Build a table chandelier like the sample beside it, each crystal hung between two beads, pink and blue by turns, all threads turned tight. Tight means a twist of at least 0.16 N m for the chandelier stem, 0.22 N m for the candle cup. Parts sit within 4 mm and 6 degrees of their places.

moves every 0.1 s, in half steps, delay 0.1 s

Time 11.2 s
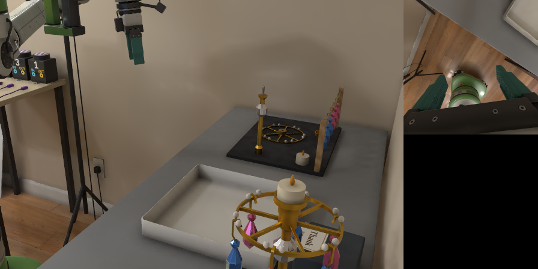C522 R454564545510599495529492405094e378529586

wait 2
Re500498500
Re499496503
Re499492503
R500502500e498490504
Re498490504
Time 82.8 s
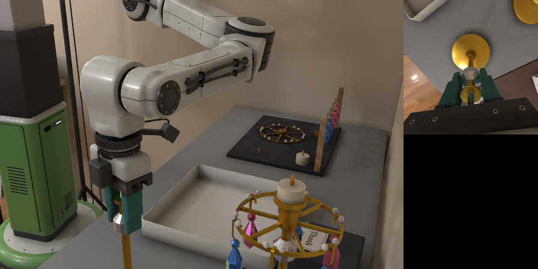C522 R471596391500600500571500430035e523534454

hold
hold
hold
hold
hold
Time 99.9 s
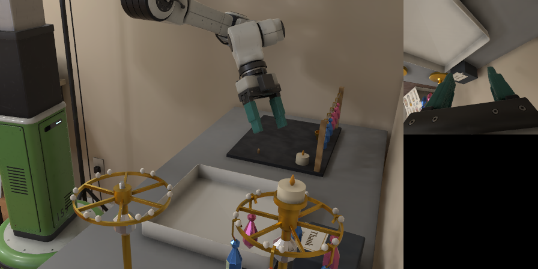C522 R545590482529583451586501551063e527547591

R557522601502484499500
R555522602502484499500
R552522604500486500500
R550522605500486500500
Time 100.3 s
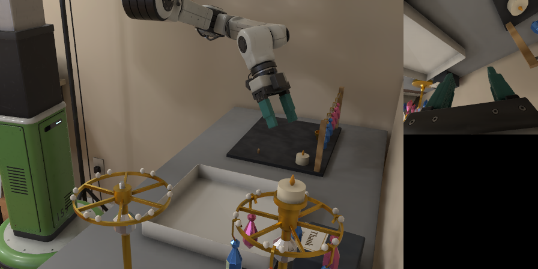C522 R557595504534583455580500560063e509543606

R550522605500484500500e433482532
R550522605500484500500
R550520605499484498500
R549522603499486498500
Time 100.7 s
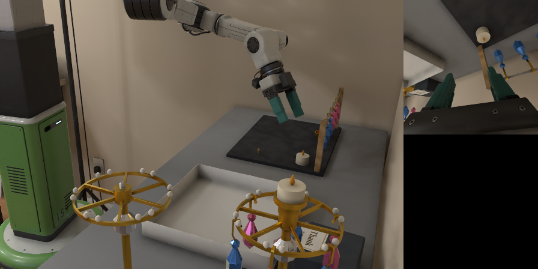C522 R568600526539582459573500569063e494540613

R549522603500486500500
R550522605500484500500e473506504
R552520604500484500500e479508503
R550522605502484499500e486514499
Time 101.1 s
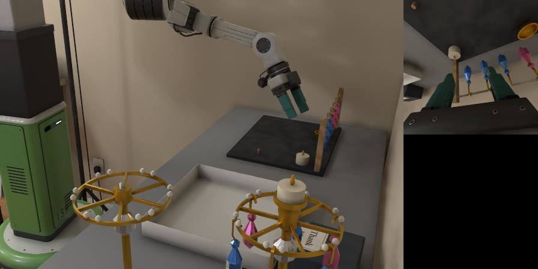C522 R578604549543582463565500576063e485541615

R549522603501484497500e494514497
R551524602499484498500
R556536592500484500500
R562552570500484500500
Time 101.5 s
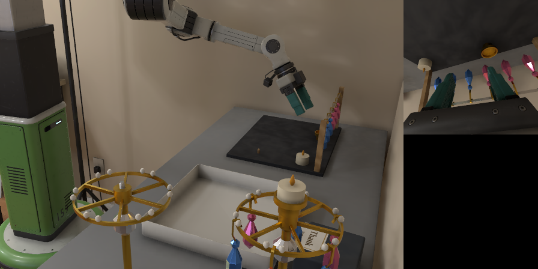C522 R589609570548582468556501583063e483544614

R565568527502484499500e552536474
R559578491502488499500e558538468
R537554481502492499500
R515520489
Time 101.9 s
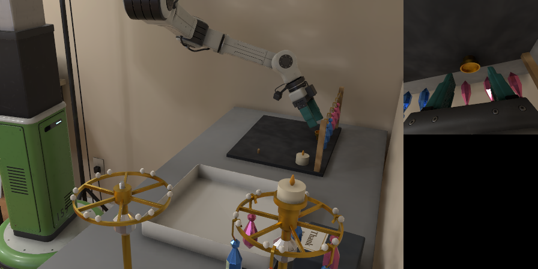C522 R601624575550582472548500588063e493552609

hold
hold
R499500498
hold
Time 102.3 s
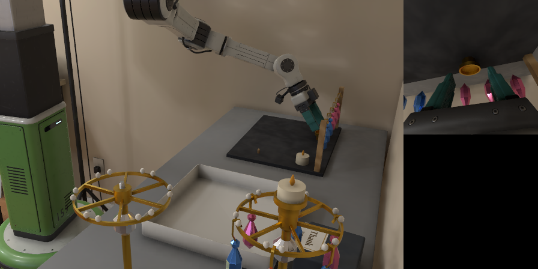C522 R602625575551582473547500588063e495554608

R503506498
R510514494
R513522490
R513524490
R514524492
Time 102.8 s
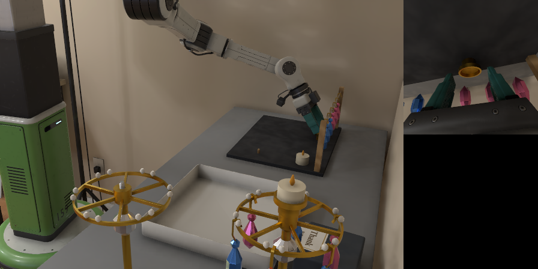C522 R604628573551582473547500588063e497556606

R516522491497502499500
R512518493
R505508497500500500500
hold
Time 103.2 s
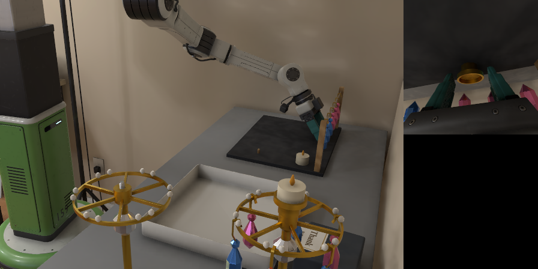C522 R607632572551581472548501588063e499560603

hold
hold
R500500500
R500500500500500500494
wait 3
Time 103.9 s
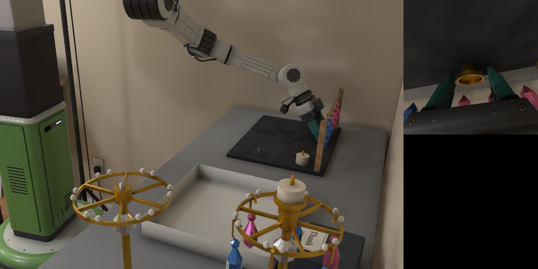C522 R607632572551582472547500588063e500560603

hold
R500500500500500500494
hold
R500498500500500500494
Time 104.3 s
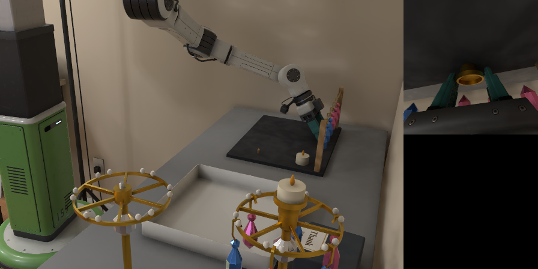C522 R607633572551582472547500588051e500560603

hold
R500498500500500500494
hold
hold
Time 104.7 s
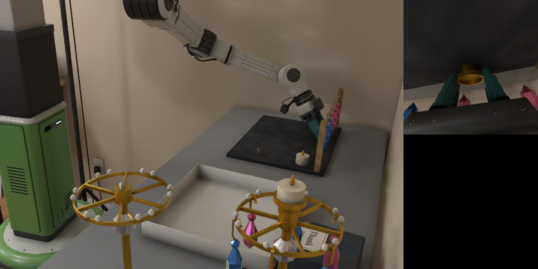C522 R607632572551582472547500588046e500559603

R496494500
R476460510e476470526
R454422516e454446543
R441408498500504500500e446438546
R436418466500508500500
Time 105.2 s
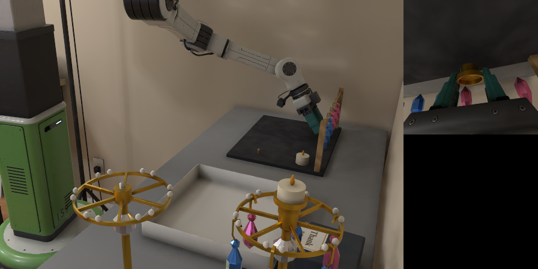C522 R600622574551581473547500588046e492551610

R439438431500510500500
R445456409498510501500
R448468396498512501500e504472507
R450470395500514500500
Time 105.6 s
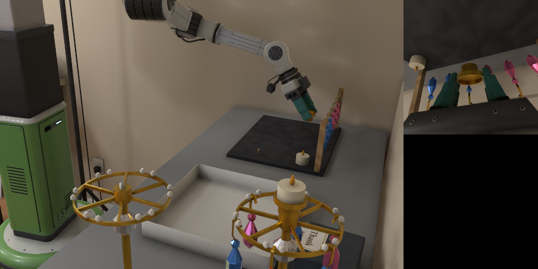C522 R590611561550581470552500585046e488545613

R450470395500514500500
R450472395499512503500
R450470395498512501500e533492492
R450470395500512500500
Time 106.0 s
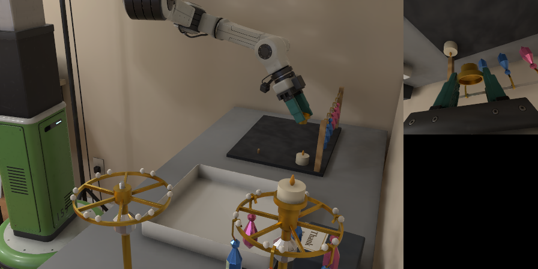C522 R579605539546582465560500580046e491541613

R450472395500512500500
R450472395500512500500
R449472398500514500500
R448472399500514500500
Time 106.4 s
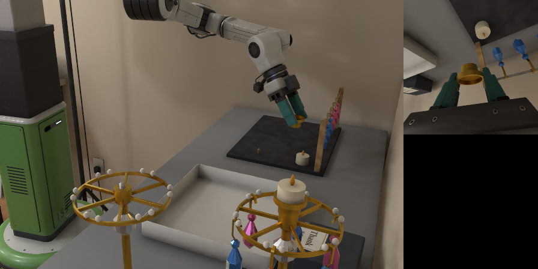C522 R569599517543581461566500575046e501542610

R446472400498512501500e570512457
R442472400498512501500e575512449
R438470402500512500500e580514439
R436472403500512500500e583518428
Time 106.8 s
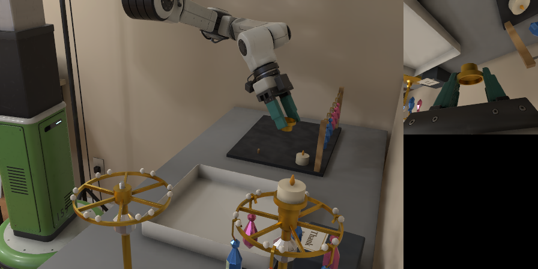C522 R557593496539581457573501568046e515545601

R434472407500512500500
R432472408500514500500
R428472408500514500500
R427472411500512500500e580510379
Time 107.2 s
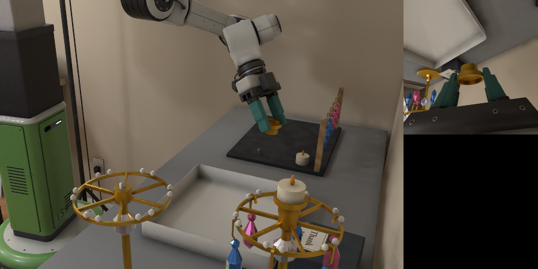C522 R542587473534582454580500560046e537550578

R425472412500512500500e574506369
R424472413500512500500e565502358
R424474413500512500500e551502350
R424474413500512500500e539498345
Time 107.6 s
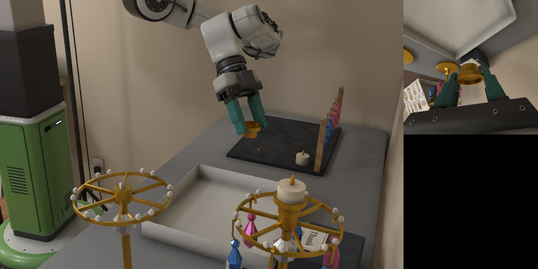C522 R528582457531582451584500554046e548550557

R424472413497512499500e523494345
R423472415499512498500e512488347
R423472415500512500500e498484350
R424472413500512500500e488482356
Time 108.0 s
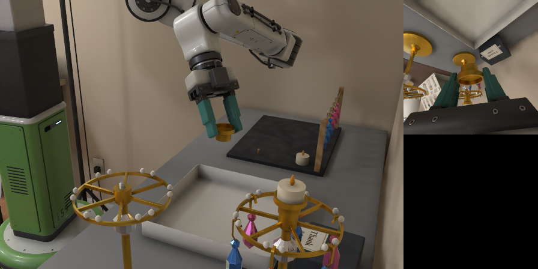C522 R512576439527581449588500547046e554549524

R424474413498514501500e475478366
R422474414498514501500
R424478413500512500500
R424486410500512500500
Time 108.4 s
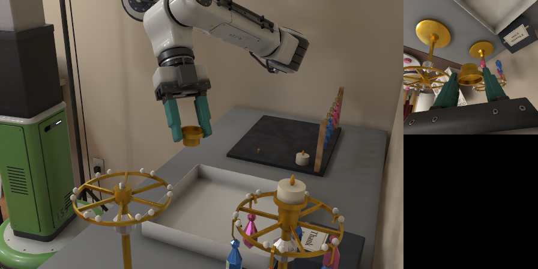C522 R496570420522582446592501538046e550545495

R426496409497512499500e452486405
R428502408497512499500e451486415
R429506407500512500500e444488419
R435508413500512500500e446494432
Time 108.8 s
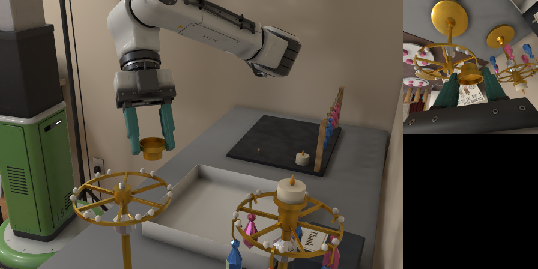C522 R480569401518581445595500531046e540542474

R459506445498508501500
R486502480
hold
hold
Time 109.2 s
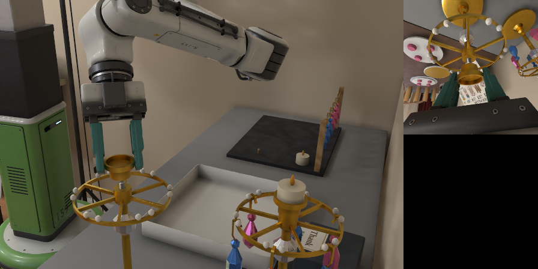C522 R471570389514582444597501525046e532541464

R502508499
R503516498
R503518498
R503516501
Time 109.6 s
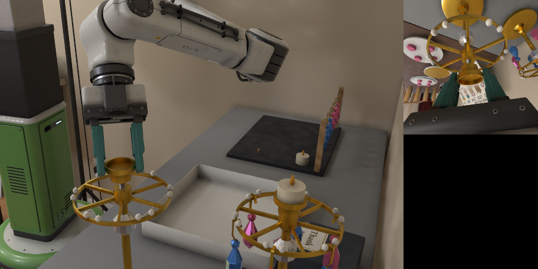C522 R471572388514581444597501525046e532542465

R501510502
R500506500
hold
hold
R500502500500500500511
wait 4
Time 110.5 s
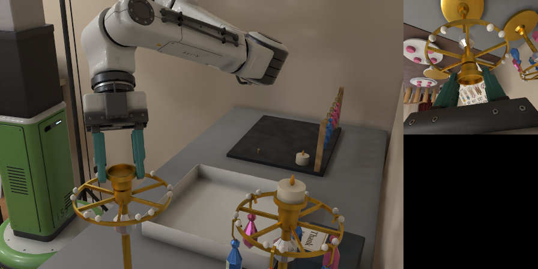C522 R472574388514581444597501525046e532543465

hold
hold
hold
R501500502506494503500
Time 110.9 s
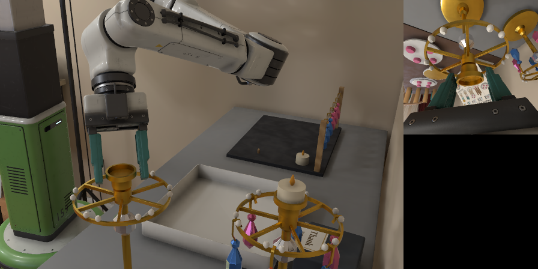C522 R472575388514581444597501525057e532544465

R501502502516486507500
R499502503521478513500
R498502504524476514500
R499502505524476514500
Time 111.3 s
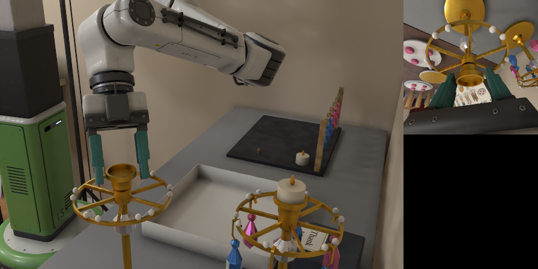C522 R472575389514587453594503534057e529544463

R499504505524476514500e483486480
R499504505524476514500e489474481
R498502504524476514500e492466482
R498500504524476514500e489468481
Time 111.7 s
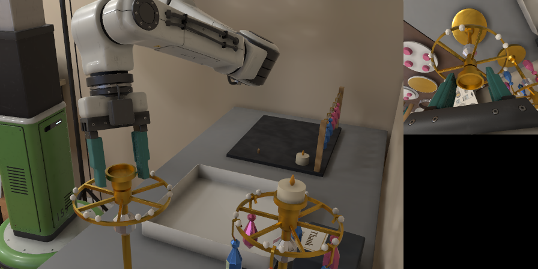C522 R472576390512595472586504551057e526541458

R498500504525476515500e491470484
R499500505525476515500e492472486
R498500504524478514500e489474485
R497500502518460511500e494472490
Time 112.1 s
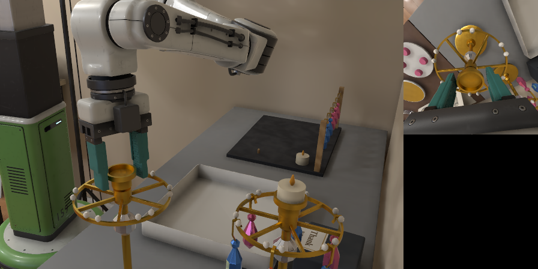C522 R471576391505599491575503566057e524535455

R498500501508428507500
R501500502502406503500e500502500
R500500500500400500500e500500500
R500498500500398500500e505482501
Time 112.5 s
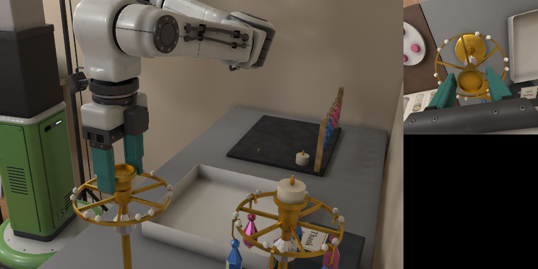C522 R471576391500600500538500593057e523532453

R500498500500398500500
R500498500500398500500
R500502500500398500500e498512501
R500500500498420501500
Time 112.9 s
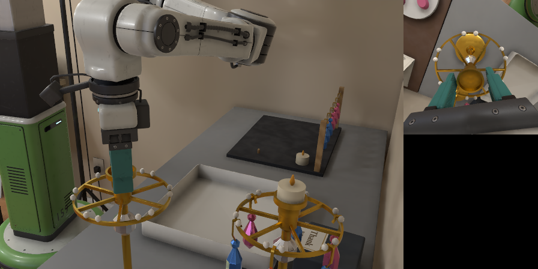C522 R471576391500600500465500594057e523531453

R500498500499458498500
hold
R500500500500500500500
R501500502500502500494
